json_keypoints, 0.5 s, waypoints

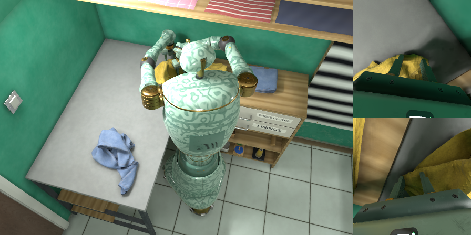R 503 32 24, 0 0 -100, -31 95 0, 40. L 636 89 22, 0 0 -100, 8 -100 0, 44. Base. Camera -790 221 1501, 54 -6 -84, -15 -99 -2
{"right": {"points": [503.5, 31.7, 143.8, 512.5, 3.5, 23.7, 494.2, 60.7, 24.0]}, "left": {"points": [636.0, 89.5, 142.1, 638.7, 56.9, 22.2, 633.9, 121.1, 22.0]}, "base": [0.0, 0.0, 0.000]}

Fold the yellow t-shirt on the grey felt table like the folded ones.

{"right": {"points": [503.3, 31.8, 136.6, 512.4, 3.8, 16.4, 494.1, 61.0, 16.7]}, "left": {"points": [635.9, 89.1, 134.6, 638.6, 56.5, 14.7, 633.7, 120.7, 14.5]}, "base": [0.1, -0.1, 0.000]}
